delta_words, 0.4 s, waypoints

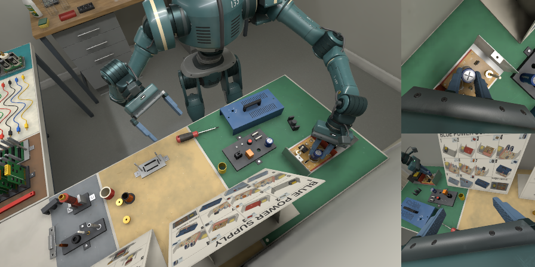R -155 489 337, 61 64 -47, -60 -1 -80, 110. L 376 688 307, -20 92 -33, -86 0 51, 28. Base. Camera 747, -8 85 52, 100 9 0

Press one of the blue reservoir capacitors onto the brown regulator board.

R right 0 L right 1 down 5 near 3 ccw 1 close 28 B500500500
